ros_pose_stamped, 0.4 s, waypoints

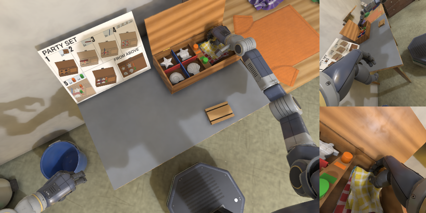R 769 -365 59, 34 0 -94, 94 0 34, 5, tips 15 38 123, 23 59 124, 6 58 124, -10 42 59, -22 41 53. L 416 464 174, 5 -13 -99, -30 94 -13, 29, tips 14 -25 124, 24 -69 125, 7 -69 125, -10 -40 66, -21 -39 59. Base. Camera 303 173 946, 29 -14 -95, -47 -88 -1
right_pose: {position: {x: 0.7692, y: -0.3650, z: 0.0587}, orientation: {x: 0.698, y: 0.695, z: 0.122, w: 0.122}}
right_gripper: {position: 0.0049}
right_thumb: {thumb_x: 0.0154, thumb_y: 0.0385, thumb_z: 0.1226}
right_index: {index_x: 0.0233, index_y: 0.0587, index_z: 0.1245}
right_middle: {middle_x: 0.0064, middle_y: 0.0580, middle_z: 0.1242}
right_ring: {ring_x: -0.0099, ring_y: 0.0418, ring_z: 0.0589}
right_little: {little_x: -0.0220, little_y: 0.0406, little_z: 0.0531}
left_pose: {position: {x: 0.4156, y: 0.4645, z: 0.1736}, orientation: {x: -0.155, y: 0.986, z: -0.066, w: 0.014}}
left_gripper: {position: 0.0290}
left_thumb: {thumb_x: 0.0144, thumb_y: -0.0251, thumb_z: 0.1239}
left_index: {index_x: 0.0236, index_y: -0.0693, index_z: 0.1252}
left_middle: {middle_x: 0.0067, middle_y: -0.0689, middle_z: 0.1249}
left_ring: {ring_x: -0.0099, ring_y: -0.0400, ring_z: 0.0662}
left_little: {little_x: -0.0213, little_y: -0.0388, little_z: 0.0593}
base: {forward: 0.0000, left: 0.0000, turn_left: 0.000}

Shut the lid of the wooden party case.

right_pose: {position: {x: 0.7688, y: -0.3643, z: 0.0617}, orientation: {x: 0.698, y: 0.695, z: 0.122, w: 0.122}}
right_gripper: {position: 0.0258}
right_thumb: {thumb_x: 0.0154, thumb_y: 0.0262, thumb_z: 0.1243}
right_index: {index_x: 0.0235, index_y: 0.0672, index_z: 0.1257}
right_middle: {middle_x: 0.0064, middle_y: 0.0678, middle_z: 0.1256}
right_ring: {ring_x: -0.0099, ring_y: 0.0402, ring_z: 0.0651}
right_little: {little_x: -0.0210, little_y: 0.0388, little_z: 0.0592}
left_pose: {position: {x: 0.4156, y: 0.4646, z: 0.1735}, orientation: {x: -0.155, y: 0.986, z: -0.066, w: 0.013}}
left_gripper: {position: 0.0291}
left_thumb: {thumb_x: 0.0145, thumb_y: -0.0249, thumb_z: 0.1240}
left_index: {index_x: 0.0236, index_y: -0.0694, index_z: 0.1251}
left_middle: {middle_x: 0.0067, middle_y: -0.0681, middle_z: 0.1249}
left_ring: {ring_x: -0.0099, ring_y: -0.0400, ring_z: 0.0664}
left_little: {little_x: -0.0211, little_y: -0.0388, little_z: 0.0593}
base: {forward: 0.0000, left: 0.0001, turn_left: 0.000}
